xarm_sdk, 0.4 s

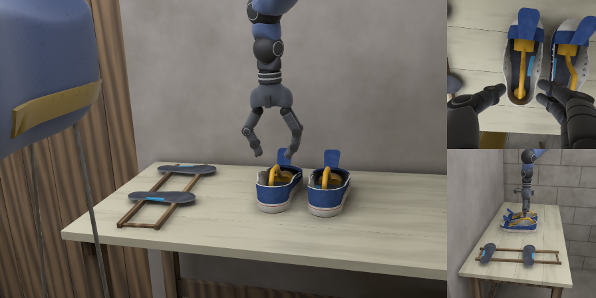R 830 -244 149, 1 -2 -100, 5 -100 2, 60, tips 0 -42 177, 15 40 178, -15 41 178. Base. Camera -357 -519 517, 90 32 -28, 31 -95 -6
arm.set_servo_cartesian([829.9, -243.6, 148.6, 178.8, -0.7, 2.6])
arm.set_gripper_position(333)
arm.move_thumb(0.0, -41.6, 176.7)
arm.move_index(15.2, 40.4, 178.0)
arm.move_middle(-15.2, 40.7, 178.4)
base.move(0.0, 0.0, 0.0)

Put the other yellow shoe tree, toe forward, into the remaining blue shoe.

arm.set_servo_cartesian([797.4, -243.0, 220.2, 178.7, -0.3, 2.6])
arm.move_thumb(0.0, -41.7, 176.7)
arm.move_index(15.2, 41.0, 177.9)
arm.move_middle(-15.2, 40.8, 178.4)
